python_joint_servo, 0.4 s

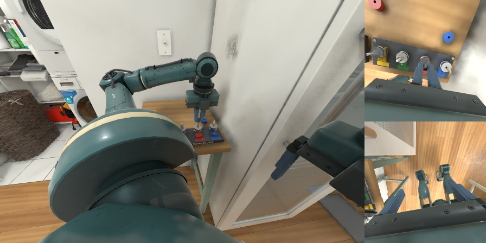R joints 111 5 -77 105 -66 98 -76, 283 56 167, 0 0 -100, 0 -100 0, 110. L joints 67 96 -49 126 96 -105 104, 304 423 93, 3 12 -99, 96 -30 0, 12. Torso joints 255. Base. Head 65 36. Camera 67 79 378, 34 73 -59, 90 -43 0
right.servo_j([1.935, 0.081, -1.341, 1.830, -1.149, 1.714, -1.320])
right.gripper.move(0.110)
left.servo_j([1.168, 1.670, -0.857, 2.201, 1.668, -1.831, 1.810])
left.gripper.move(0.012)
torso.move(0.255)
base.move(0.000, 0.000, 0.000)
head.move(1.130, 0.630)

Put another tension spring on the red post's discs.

left.servo_j([1.163, 1.674, -0.864, 2.203, 1.663, -1.820, 1.809])
left.gripper.move(0.008)
head.move(1.129, 0.630)
